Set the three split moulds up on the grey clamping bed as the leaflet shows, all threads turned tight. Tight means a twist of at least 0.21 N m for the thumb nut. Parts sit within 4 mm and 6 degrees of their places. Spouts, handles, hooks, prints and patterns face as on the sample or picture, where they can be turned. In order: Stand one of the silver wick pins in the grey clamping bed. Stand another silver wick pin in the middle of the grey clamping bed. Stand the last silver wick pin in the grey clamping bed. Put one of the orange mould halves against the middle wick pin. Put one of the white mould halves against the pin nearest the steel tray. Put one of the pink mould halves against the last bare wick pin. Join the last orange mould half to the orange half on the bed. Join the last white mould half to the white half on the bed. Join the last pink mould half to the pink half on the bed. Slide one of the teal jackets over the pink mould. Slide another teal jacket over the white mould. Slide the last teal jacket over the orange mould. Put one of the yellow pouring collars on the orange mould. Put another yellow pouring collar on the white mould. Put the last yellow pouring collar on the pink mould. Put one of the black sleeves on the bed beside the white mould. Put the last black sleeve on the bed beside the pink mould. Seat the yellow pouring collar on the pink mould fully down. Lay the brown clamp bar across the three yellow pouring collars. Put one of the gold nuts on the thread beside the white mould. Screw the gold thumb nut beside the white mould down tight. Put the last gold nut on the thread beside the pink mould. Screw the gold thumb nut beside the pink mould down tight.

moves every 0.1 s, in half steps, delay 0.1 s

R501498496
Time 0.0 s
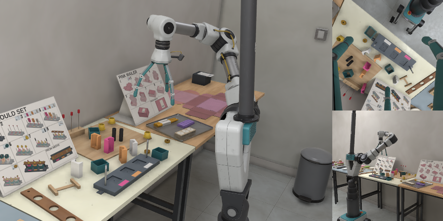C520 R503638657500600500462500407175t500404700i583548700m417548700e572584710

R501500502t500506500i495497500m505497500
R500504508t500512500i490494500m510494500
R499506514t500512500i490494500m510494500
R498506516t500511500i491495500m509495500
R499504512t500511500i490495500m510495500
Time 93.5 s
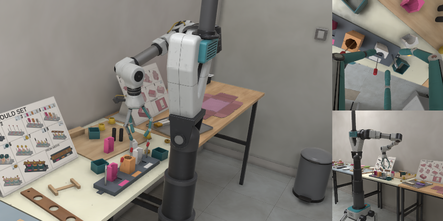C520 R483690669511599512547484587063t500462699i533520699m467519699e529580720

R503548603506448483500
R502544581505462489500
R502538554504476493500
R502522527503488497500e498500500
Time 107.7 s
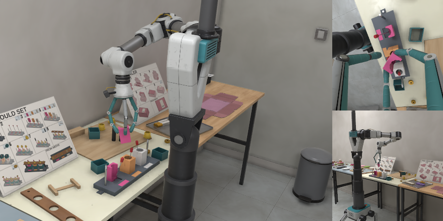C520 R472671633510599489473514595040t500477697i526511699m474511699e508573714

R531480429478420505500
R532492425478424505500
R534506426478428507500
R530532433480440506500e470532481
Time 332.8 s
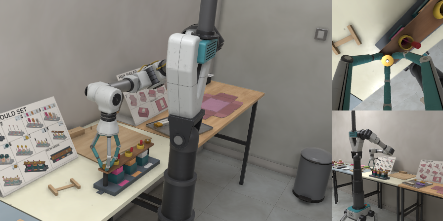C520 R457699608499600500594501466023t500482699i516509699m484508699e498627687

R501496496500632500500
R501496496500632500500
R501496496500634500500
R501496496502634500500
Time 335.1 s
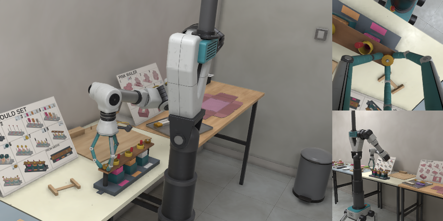C520 R458699608500600500452500413027t500481700i517511700m482510700e513645675

R500498498500408500500t500498500i503501500m498501500
R502500499500390500500t500495500i504502500m496502500
R502498499500378500500t500495500
R502498499500370500500t500497500
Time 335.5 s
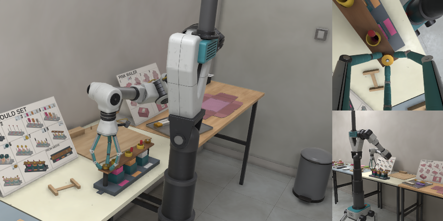C520 R458699608500600500505500400035t500476700i521512700m479512700e508640679

R500498498500368500500
R500498498500368500500
R501498496500368500500
R501498496500366500500
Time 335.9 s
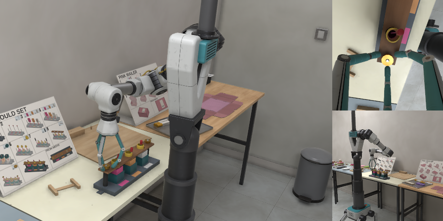C520 R457699608499600500574501433038t500475700i522513700m478512700e502632685

R500498498500366500500
R502498499500366500500e466446523
R502498499500368500500
R502498499500368500500
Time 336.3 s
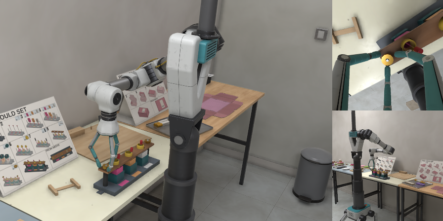C520 R457699608499600500600501506038t500475700i522513700m478512700e495623688

R500498498500368498500
R500498498500368498500
R500498498500368500500
R500498498500368500500
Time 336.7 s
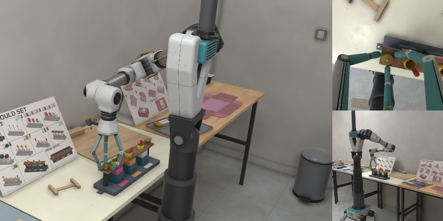C520 R458699608500600500566500575038t500475700i522513700m478512700e489615690

R501498496500366500500
R501498496500366500500
R500498498500366500500
R502498499500368498500
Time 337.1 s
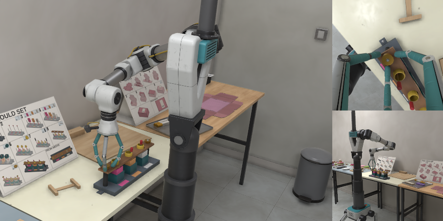C520 R457699608499600500493500600038t500475700i522513700m478512700e484608690

R502498499500368498500
R501498496500368498500
R501498496500368500500
R501498496500368500500e475454494
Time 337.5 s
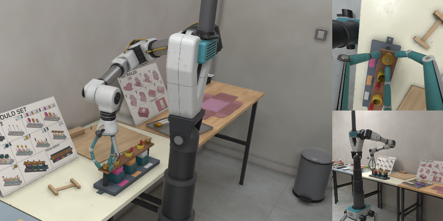C520 R457699608500600500425500566038t500475700i522513700m478512700e480601690

R502498499500370500500
R500498498500386500500
R500498498500410498500
R500498498500446498500
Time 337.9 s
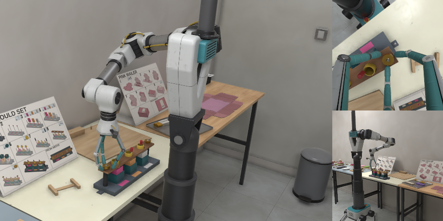C520 R457699608500600500400500498038t500475700i522513700m478512700e475593688

hold
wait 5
R501500496
hold
hold
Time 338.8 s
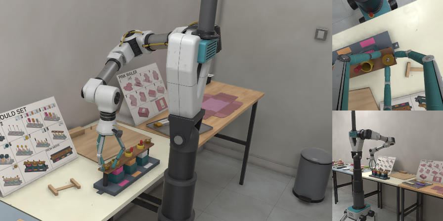C520 R457699608501600500402501482038t500475700i522513700m478512700e474591687

hold
R502500499t500503500i497498500m503499500
R502502499t500506500i495497500m505497500
hold
R501502496t500505500i496497500m505497500
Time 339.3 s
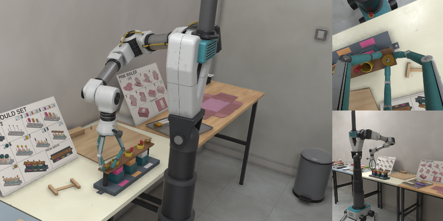C520 R458699608501600500402501482030t500479700i519511700m481511700e474591687

Rt500503498i495497498m504498498
R500500498500502500500t500507497i489494496m510495496
R500498498500520500500t500510496i485491494m515492494
R500498498500544500500t500508498i488493496m512494496
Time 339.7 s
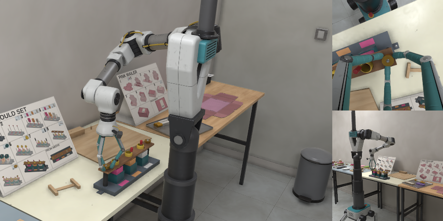C520 R457700608501600500402501482025t500482698i517510699m483509699e474592687

R502498499500572500500m511493496
R502498499500594500500i487494496
R502498499500612500500i487495496
R500498498502624500500
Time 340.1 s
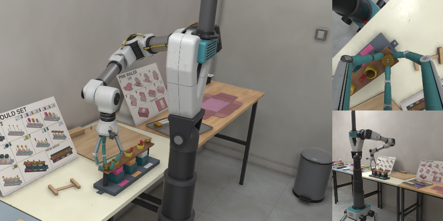C520 R457700608501600500403501525024t500483698i517509699m484510699e476595688

R502498499502630500500
R502498499502632500500t500508497i485494495m511491496
R502498499500634500500
R502498499500634500500t500509497i484494495
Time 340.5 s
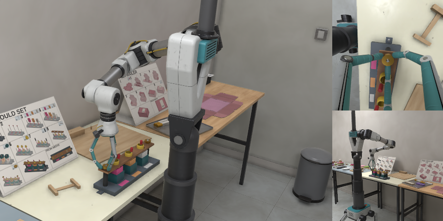C520 R457700608501600500448501585024t500482698i517509699m485509699e481602690

R503498497500634500500t500510497m512491495
R503498497502632500500t500511497i483493494m513491495
R503498497502632500500e529538500
R503498497502632500500
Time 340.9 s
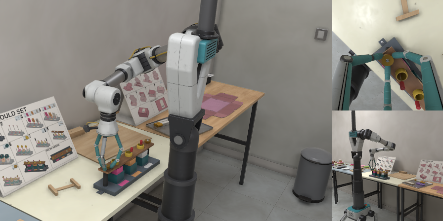C520 R457700608500600499524501597024t500482698i517509699m484509699e486610691

R503496497500634500500
R503496497500634500500
R502496499500634500500
R500498498502634500500t500509497i487494495m510492496
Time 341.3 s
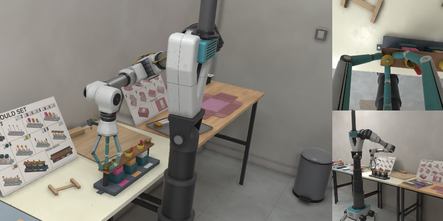C520 R457700608500600499586501551024t500482698i516509699m485508699e491617690

R501498496502634500500t500511497i486493495m512491495
R501496496502634500500
R500496498500632500500t500508498i491495497m508494497
R500496498500632500500i490494497m509494497
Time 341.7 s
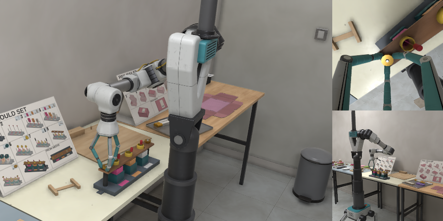C520 R457700608500600500597500474024t500482699i515510699m484508699e497625688

R500496498500632500500i491495497m508494497
R501496496502634500500i491494497
R501498496502634500500e534542477
R503498497502634500500
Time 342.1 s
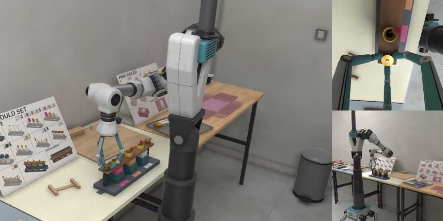C520 R457700608500600500550500413024t500482699i516510699m483508699e503633684

R502496499500632500500
R502496499500630500500
R502496499500612500500i490493496m510492496
R503498497502590500500t500509497i488491495m512491495
